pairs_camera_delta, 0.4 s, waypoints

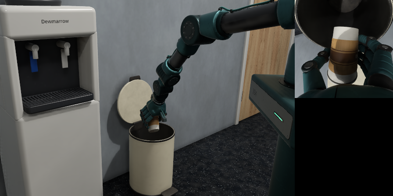R 28 117 1488, -18 69 70, -92 13 -36, 63, tips 0 -41 145, 35 39 147, 12 40 147, -12 40 147, -35 39 147. Camera 990, 2 -95 -31

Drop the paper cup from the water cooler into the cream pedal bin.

position x=+1 y=+11 z=+10 rotation rx=+0.7 ry=+0.1 rz=+1.2 grip=-15 thumb thumb_x=+0 thumb_y=+6 thumb_z=+0 index index_x=+0 index_y=-3 index_z=+0 middle middle_x=+0 middle_y=-3 middle_z=+0 ring ring_x=+0 ring_y=-2 ring_z=+0 little little_x=+0 little_y=-2 little_z=+0
